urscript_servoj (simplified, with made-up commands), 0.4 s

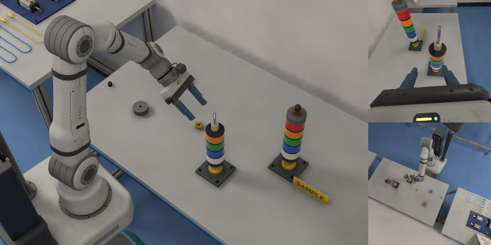R joints -12 10 129 -59 56 -52, 474 -72 1002, 19 -69 -70, -96 -27 0, 63. Torso joints 459. Base. Camera -240 -897 2194, 41 51 -75, 74 -67 -6
servoj([-0.2155, 0.1824, 2.2517, -1.0331, 0.9751, -0.9050])
rq_move(109)
set_torso([0.459])
set_base([0.000, 0.000, 0.0000])

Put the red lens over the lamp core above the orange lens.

servoj([-0.3523, 0.4097, 2.0678, -0.9768, 1.0234, -0.8081])
rq_move(80)
set_base([0.000, 0.000, -0.0001])
